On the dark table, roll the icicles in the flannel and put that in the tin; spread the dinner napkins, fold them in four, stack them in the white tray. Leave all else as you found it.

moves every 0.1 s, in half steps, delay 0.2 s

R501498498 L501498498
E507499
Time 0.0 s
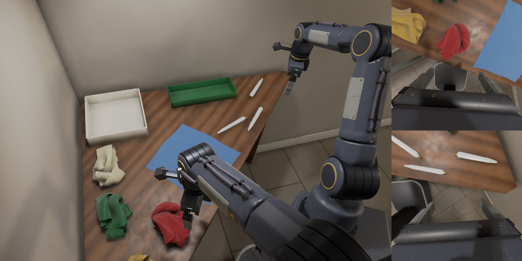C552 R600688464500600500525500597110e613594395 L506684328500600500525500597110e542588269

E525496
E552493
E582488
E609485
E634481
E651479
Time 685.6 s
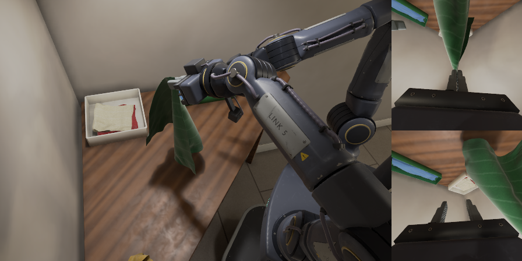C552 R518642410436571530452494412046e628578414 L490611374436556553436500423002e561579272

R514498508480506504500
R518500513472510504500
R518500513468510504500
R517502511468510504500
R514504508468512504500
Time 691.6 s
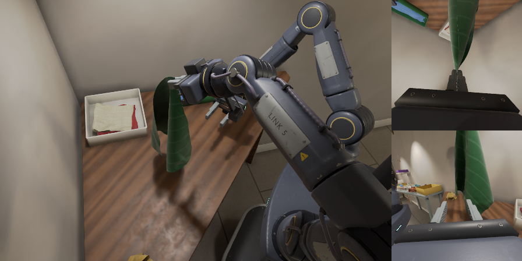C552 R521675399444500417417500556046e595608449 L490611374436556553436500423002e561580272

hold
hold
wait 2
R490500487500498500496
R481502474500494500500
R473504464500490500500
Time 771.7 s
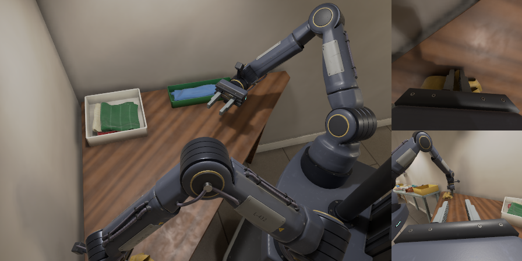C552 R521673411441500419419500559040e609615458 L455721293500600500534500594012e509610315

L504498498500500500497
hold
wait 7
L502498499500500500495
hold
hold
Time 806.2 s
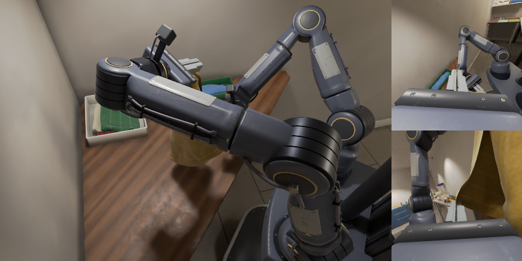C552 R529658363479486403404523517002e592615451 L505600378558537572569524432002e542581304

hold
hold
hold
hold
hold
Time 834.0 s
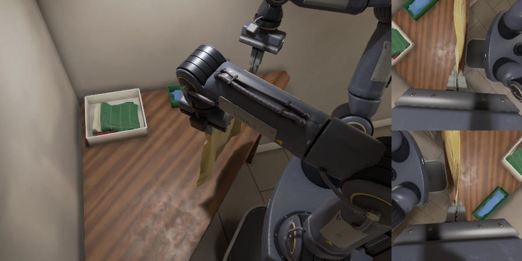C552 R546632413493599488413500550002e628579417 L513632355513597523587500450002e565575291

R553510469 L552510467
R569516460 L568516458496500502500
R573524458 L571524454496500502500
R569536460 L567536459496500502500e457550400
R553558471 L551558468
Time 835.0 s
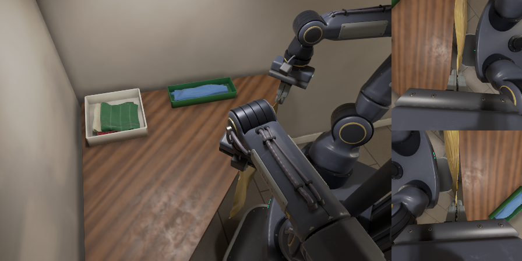C552 R569652400493599488413500550002e650580407 L536652342511597520587500450002e556587257

R501596502 L501596502
R497592504 L497592504500500500500
R490582508496500493500 L489580506494500494500
R484574509492500486500 L481572508489498488500
R477566512490502478500 L475566513486498483500
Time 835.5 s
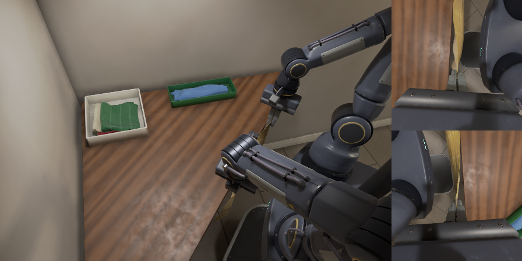C552 R569679400494599488413501550002e638579412 L536679342512597519586499450002e564577277

R474560514487502473500 L474562514483500477500
R468556517485500469500 L468558517481500474500
R466552521484500467500 L466552521480498472500
R461546521488502474500 L462546523483498477500
R458540523492502481500 L458540523485496485500
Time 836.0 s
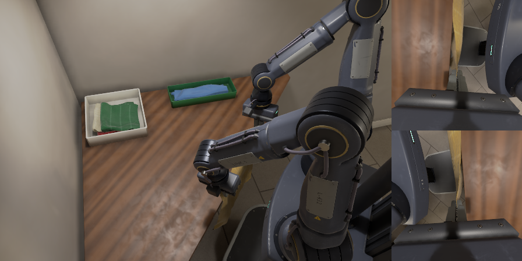C552 R561699405519595475417529549002e602589430 L528699346532595503584473453002e550583327

R451532527498502488500 L451532527487494493500
R443526533502504492500 L442526532490494499500
R440522535507504496500 L440522535491494500500e469552547
R439518534505504497500 L439520534492494502500e474550544
R439516534505504497500 L439518534490494503500
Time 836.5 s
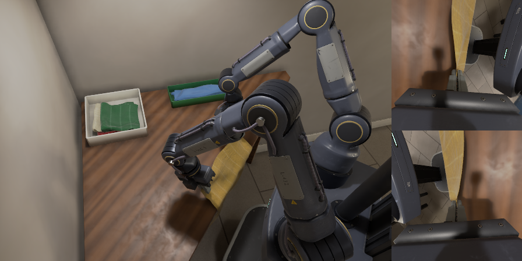C552 R549709412531590471424543549002e586601435 L515709353542591493582459461002e539596341

R439516534505504497500 L440516535490494503500
R440514533505502502500 L443512533496494505500
R443512533507502505500 L442510532500496509500
R447508531507502505500 L446508530501498511500
R444506531507502508500 L445508532501498511500e481538515
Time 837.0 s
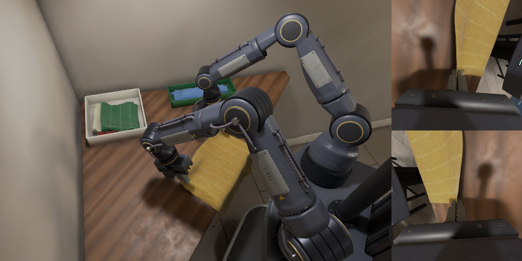C552 R530714423532591474426541554002e573613435 L497714364540591488586459469002e530611350

R444506531507502508500 L442508532503496510500e480540513
R443506533507502508500 L442506532503496510500e478542510
R443506533507502508500 L444506531503498510500
R446506530507502508500 L447506531501498511500
R449506528507502508500 L449506528501496511500
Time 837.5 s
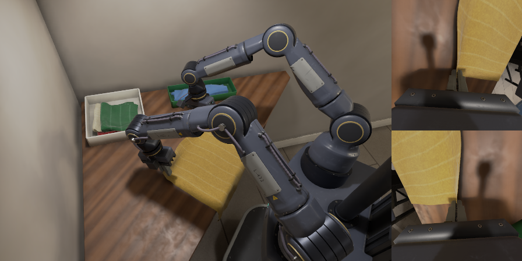C552 R514716432526594479425533557002e565622434 L481716373531594491590467470002e524621353

R454506528507502508500 L453506526502498508500
R462504523 L461504521503498505500
R470504516 L470504516
R475506513 L475504513
R479506512 L477506512
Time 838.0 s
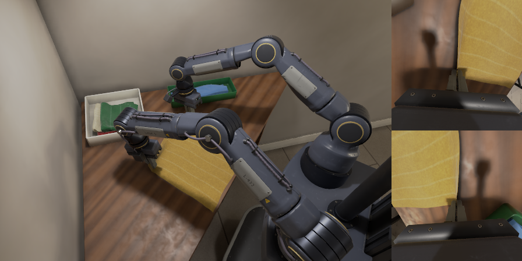C552 R502718439521596483424527560002e560629433 L468718380525596492592474472002e519630353

R488504507 L488504507
L496502502
hold
hold
R508488493501498502500 L508488493500504500500
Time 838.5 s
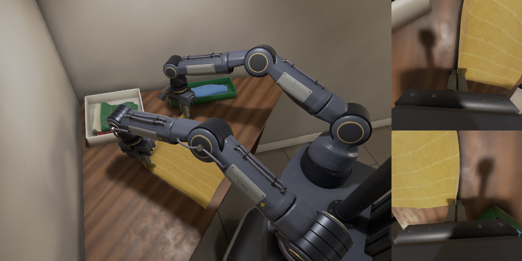C552 R497719442521596483424527559002e557636431 L464719383525597493592474472002e515638352

R516476487501494502500 L517474489503508501500
R523464483499492503500 L524462485504512500500
R528458480497492504500 L529454482506514499500e524444498
R535456476496494505500 L533452477511512499500e529432491
R542458473496494509500 L539454472516510500500e531420478
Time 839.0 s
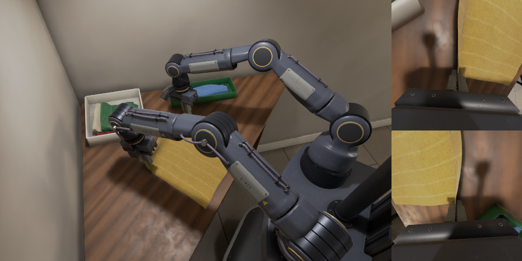C552 R500714440520597484422526557002e560629432 L466714381525597493591474466002e518630352

R547460470493494513500 L545458466519510501500
R550464466494494515500 L548460467520508503500
R550470466500496516500 L548466467518508508500
R546476468506496519500 L546476468517508514500
R542484473512498523500 L541486471513506520500
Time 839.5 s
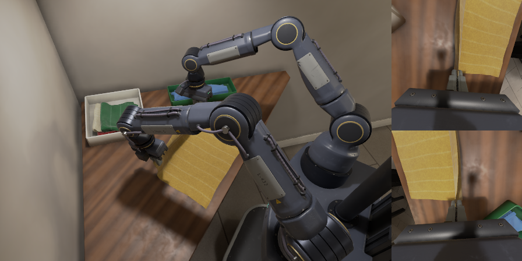C552 R511704433512597481416520551002e574611435 L477702374524597505587481454002e527608345

R540490473518498524500 L538490474510502526500
R538496474521498525500 L538494474509502529500e557452471
R538500474521498525500 L536500474509502529500
R537504475519498526500 L536504474509502529500
R534506475517498523500 L534506475507504526500
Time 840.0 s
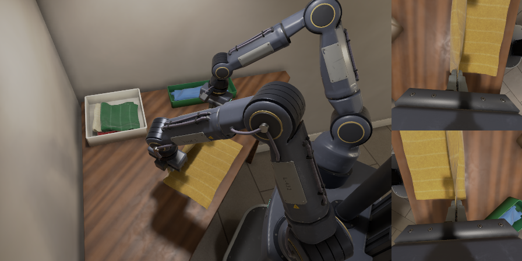C552 R523700425490599494413495550002e590594430 L488699367504599517586505449002e541590334

R537512473511496512500 L536514474501506518500
R543518470508496502500 L539520472497506511500
R542524473506496499500 L540524473495508507500
R540526473506496499500 L540528473494508506500
R537528475504496498500 L537530475494506506500
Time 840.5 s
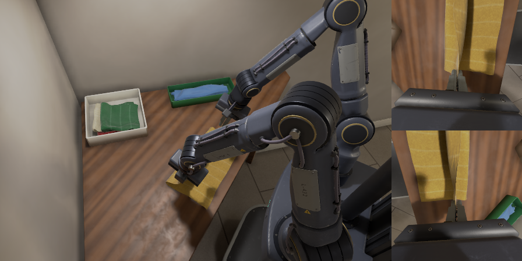C552 R533703418475597506414475545002e597586420 L498702359485597521581524446002e550583326

R533526477504496498500 L531530478497506506500
R527522483504496498500 L526526481497506504500
R521520484502496499500 L521522484498506501500
R518522488502496499500 L518522488498506501500
R517520489 L515522490
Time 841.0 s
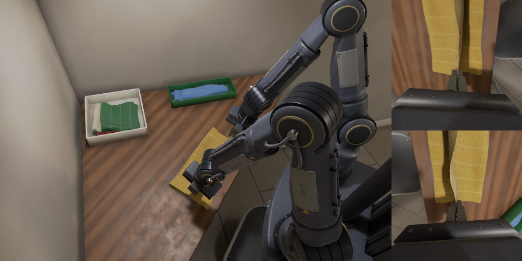C552 R542710412476597509412475541002e592585412 L507710353481597518576526440002e549583325

R517520489501498502500 L517522489500506500500
R517520489503496501500 L517520489499506503500
R517520489502496499500 L515520490499506503500
R514516492 L513518491
R509508495500498500500 L508510493500502500500
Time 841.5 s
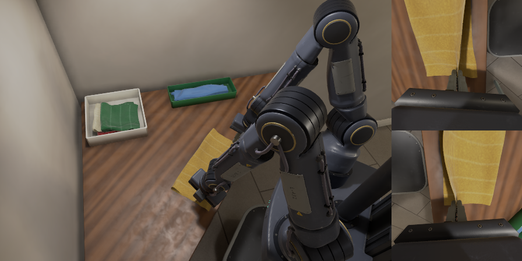C552 R547717408476597510411474537002e583586398 L512717350481597518572526435002e542586325

L505504497
hold
hold
R502502499
L504502498
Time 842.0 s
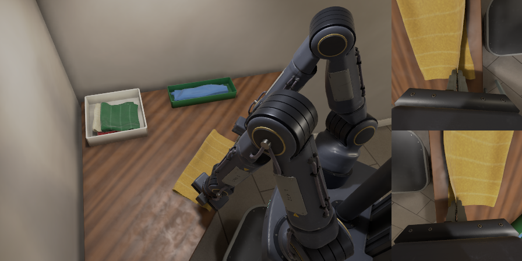C552 R548719407476597510411474536002e581586393 L513719349481596518570527434002e540587324

R500502500 L511502494
R499502503 L516502491
L519502489
R499502503 L519502489
hold
hold
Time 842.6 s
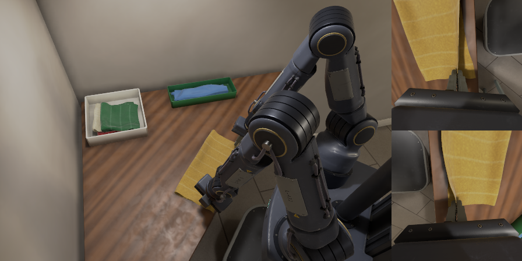C552 R548719408476597510410474536002e581586395 L516719347480596518570527434002e540586323

L504502498
hold
R501500502 L504500498
R498490501 L502494499
R495478503e538490570 L501486502
R494466506e554488582 L499478503
R490460508e555490568 L496474502
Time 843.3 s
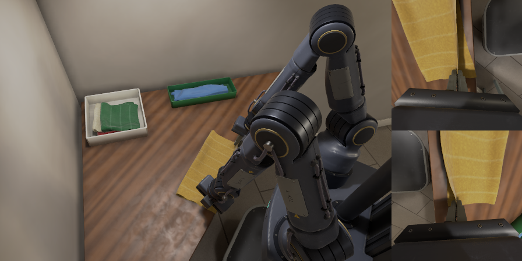C552 R548718408476597510410474536002e583586397 L517718347481596518571526434002e541586323

R484470509e534498545 L496480502
R479488512e508506527
R486508508e484508504 L501504502
R496520500e470508487 L503512501
R501524497501500502500e464508476 L505516497
